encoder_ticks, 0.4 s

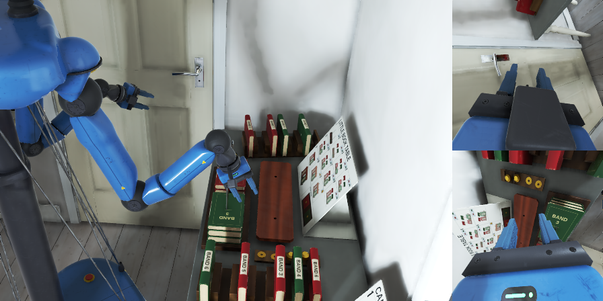R joints 33 13 122 4 -111 -99, 472 -456 255, 38 -17 -91, -85 33 -42, 46. L joints 4 -19 140 4 -61 -94, 482 231 268, 86 0 -50, -50 1 -86, 43. Torso joints 681. Base. Camera -256 -1354 1209, 48 67 -57, 82 -58 2
2429,2195,3437,2098,788,916,46,2094,1833,3635,2091,1355,975,43,681,0,0,2048

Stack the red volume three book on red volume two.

2523,2332,3193,2069,769,901,46,2094,1833,3635,2091,1355,976,43,681,0,0,2048
